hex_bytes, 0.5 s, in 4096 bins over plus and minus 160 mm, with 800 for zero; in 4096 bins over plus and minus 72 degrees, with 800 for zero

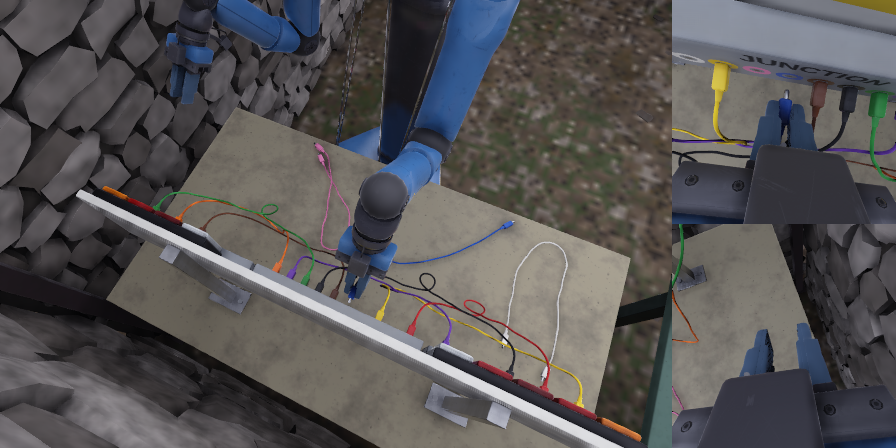R -399 746 632, -39 74 -54, -81 0 59, 26. L -4 771 178, -22 86 -45, -90 0 43, 11. Base. Camera 1042, -5 93 37, 100 5 0

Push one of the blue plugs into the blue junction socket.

800800800800800800B808BD7FD877800800800FED800800800
